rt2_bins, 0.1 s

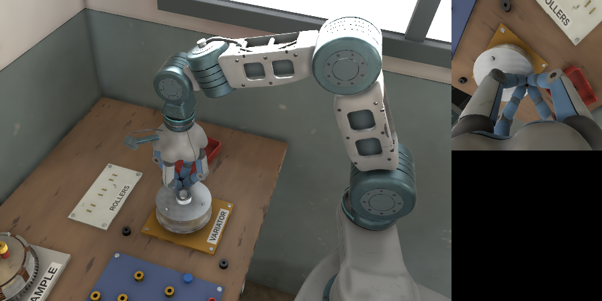R 503 -48 85, 0 0 -100, 13 -99 0, 11, tips 0 -15 156, 15 0 156, 0 15 156, -15 0 156. Camera 130 449 764, 34 -64 -69, -86 -52 5

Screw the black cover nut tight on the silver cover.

0 128 128 128 128 128 105 255 128 128 128 128 128 128 128 128 128 128 128 128
